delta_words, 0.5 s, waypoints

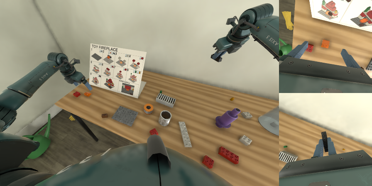R 427 229 516, 16 86 48, 96 -25 13, 15. L -372 416 478, 7 98 19, 93 0 -38, 110. Base. Camera 499, 0 71 71, 100 0 0

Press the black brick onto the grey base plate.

R left 32 down 14 near 15 tipnear 1 ccw 3 tipleft 1 close 15 L right 0 B500500500
